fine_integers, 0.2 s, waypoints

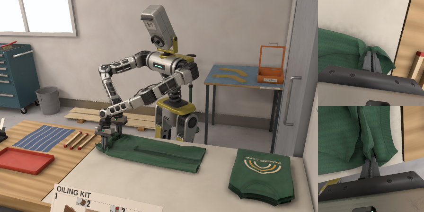R 392 -90 832, 0 0 -100, 49 -87 0, 4. L 553 1 832, 23 13 -97, 49 -87 0, 3. Base. Camera 1163 1373 1729, -55 -73 -40, -79 62 -4
39151,-8985,83155,30395,7918,-10,447,55290,131,83156,-29534,-7667,-3939,283,0,0,0

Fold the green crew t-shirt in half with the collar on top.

39081,-8901,82483,30391,7921,-5,0,55189,286,82446,-29533,-7682,-3942,448,-1,2,1
